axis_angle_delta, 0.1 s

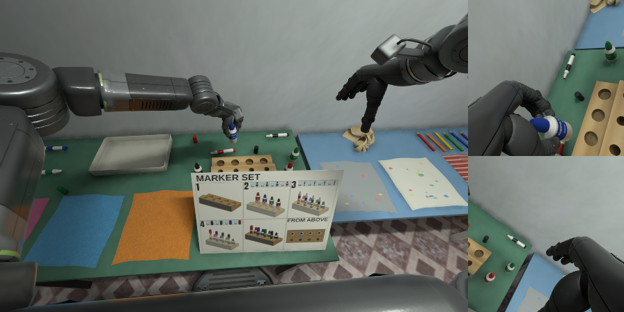R 395 -313 409, 0 0 -100, 100 0 0, 96, tips 15 -12 123, 21 106 124, 4 106 125, -13 107 122, -28 104 102. L 538 -33 225, 0 -1 -100, -77 64 -1, 24, tips 15 -26 124, 24 -65 125, 5 -64 125, -10 -43 56, -22 -42 51. Base. Head -4 52. Camera 67 -7 680, 61 -4 -79, -7 -100 0

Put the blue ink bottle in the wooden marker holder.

right position: 0.0 0.0 0.0
left position: 0.0 -0.1 -0.4; gripper: 0.9; thumb: 0.1 -1.6 -0.4; index: -0.1 0.9 -0.3; middle: 0.1 0.8 -0.4; ring: 0.0 0.0 0.0; little: 0.0 0.0 0.0
base: 0.0 0.0 0.0
